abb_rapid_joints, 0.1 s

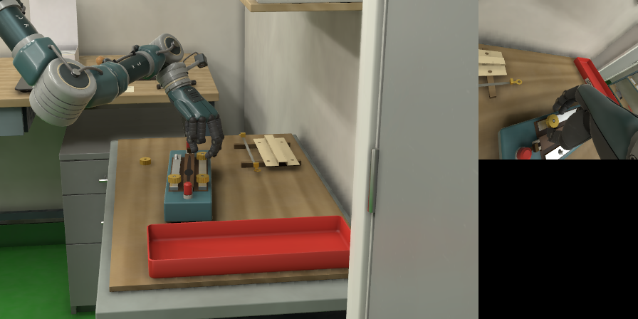R joints 38 34 -61 105 13 -103 100, 516 -152 88, 0 0 -100, 67 -74 0, 34, tips 15 22 124, 24 71 125, 6 72 126, -10 40 66, -21 39 59. Torso joints 791. Base. Camera 415 -1785 623, 10 94 -32, 99 -11 0
MoveAbsJ [38.4,34.5,-60.9,104.8,12.7,-103.3,99.6], vmax, fine, tool0;
g_MoveTo 34.2;
Set_thumb [15.0,22.2,124.2];
Set_index [23.8,71.3,125.2];
Set_middle [6.1,71.6,125.5];
Set_ring [-9.6,40.2,65.9];
Set_little [-21.4,39.1,59.4];
Set_torso [791.2];
Set_base [0.0,0.0,0.0];

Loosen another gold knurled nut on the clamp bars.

MoveAbsJ [37.9,34.2,-61.2,104.0,12.2,-102.4,99.9], vmax, fine, tool0;
g_MoveTo 34.1;
Set_thumb [15.4,22.0,124.5];
Set_middle [6.1,70.9,125.6];
Set_ring [-9.7,40.2,65.5];
Set_little [-21.2,39.3,59.2];
Set_base [-0.1,-0.1,0.0];
